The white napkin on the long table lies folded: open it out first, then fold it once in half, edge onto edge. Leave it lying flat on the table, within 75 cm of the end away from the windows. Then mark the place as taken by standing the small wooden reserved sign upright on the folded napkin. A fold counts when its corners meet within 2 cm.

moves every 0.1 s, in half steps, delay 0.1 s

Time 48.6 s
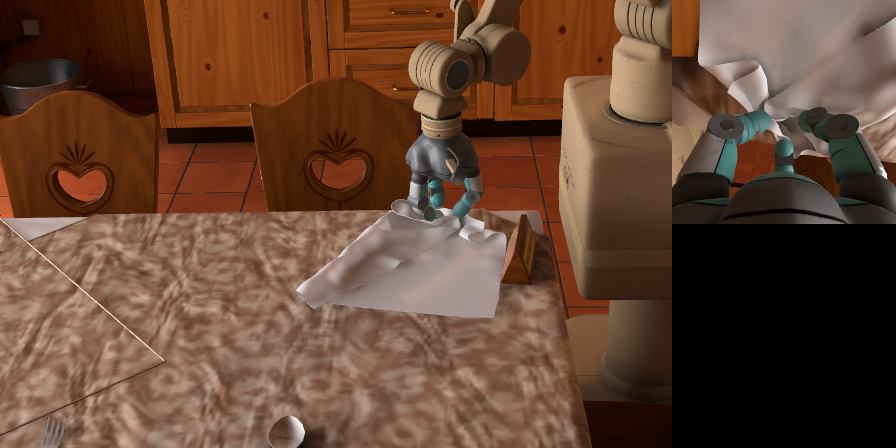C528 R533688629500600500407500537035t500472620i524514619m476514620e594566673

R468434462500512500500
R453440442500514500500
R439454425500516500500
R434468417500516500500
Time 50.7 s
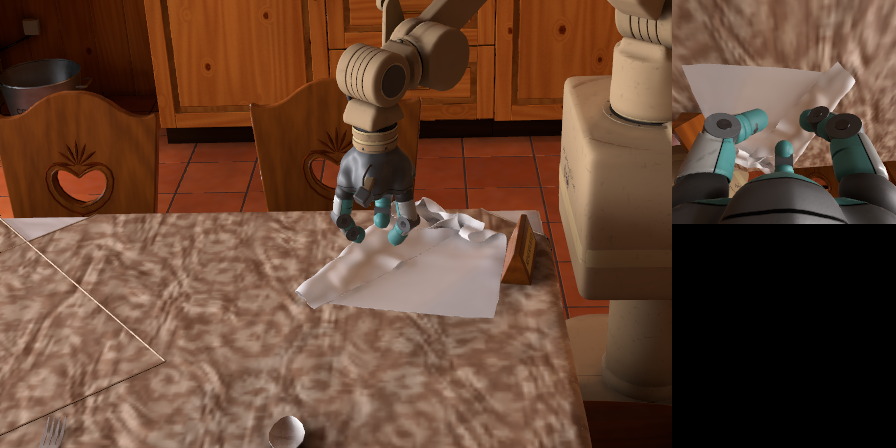C528 R512678584499600500427500568041t500469620i527515619m474515619e583584653

R571548491499512498500t500494500i506503500m494503500
R559554493499512498500t500491500i509505500m491505500
R544558494502510499500t500489500i510506500m490506500
R527552497502508499500t500491500i508505500m491505500
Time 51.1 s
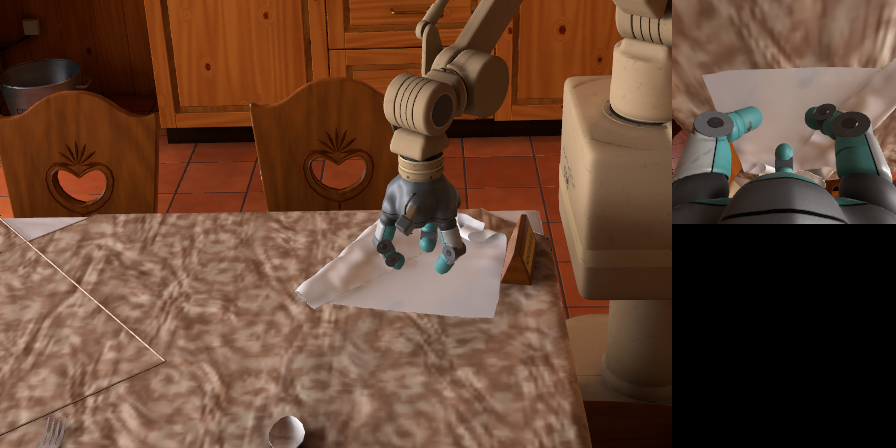C528 R524688583499600500432500573054t500462619i532519619m468519619e586583651

R512544498499506498500
R504530501
R500518500
R500512500
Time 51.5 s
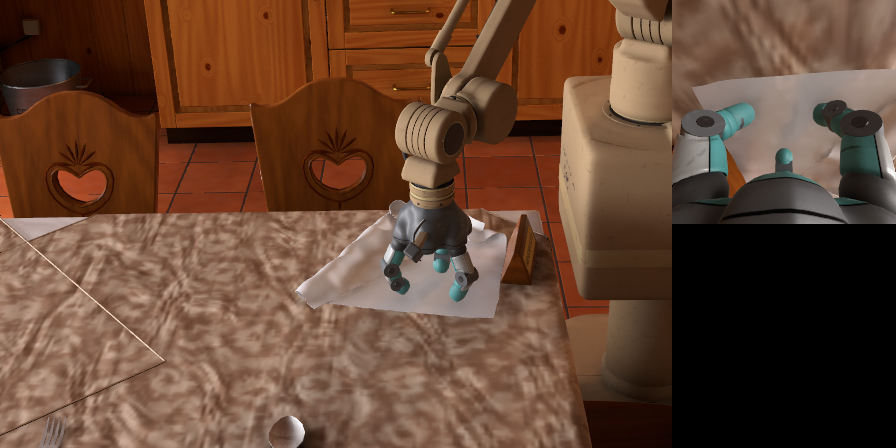C528 R526696582500600500434500575069t500455619i539522619m461523620e585587648

R500512500
hold
hold
R490502484500494500500
